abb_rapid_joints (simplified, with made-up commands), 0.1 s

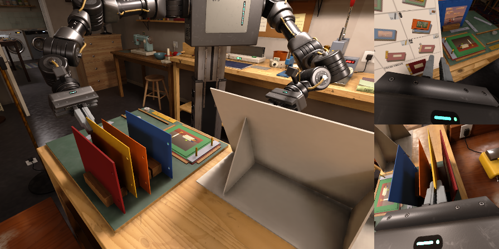R joints 83 65 -117 61 -4 36 -101, 657 -554 148, 66 48 -58, 59 -81 1, 4. L joints 56 5 -41 53 -60 -4 -162, 666 -68 135, 20 -86 -48, -98 -14 -15, 15. Torso joints 830. Base. Camera 1156 -391 413, -86 17 -48, 19 98 0
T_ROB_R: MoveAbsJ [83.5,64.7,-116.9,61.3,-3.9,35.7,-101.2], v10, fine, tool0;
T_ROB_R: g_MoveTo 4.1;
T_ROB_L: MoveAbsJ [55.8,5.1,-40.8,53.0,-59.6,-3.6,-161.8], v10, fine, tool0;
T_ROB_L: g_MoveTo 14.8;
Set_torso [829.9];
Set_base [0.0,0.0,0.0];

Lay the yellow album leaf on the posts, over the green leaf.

T_ROB_R: MoveAbsJ [91.5,66.7,-118.0,64.5,-11.1,36.9,-100.8], v400, fine, tool0;
T_ROB_R: g_MoveTo 0.0;
T_ROB_L: MoveAbsJ [55.8,5.1,-40.8,53.1,-59.6,-3.6,-161.7], v10, fine, tool0;
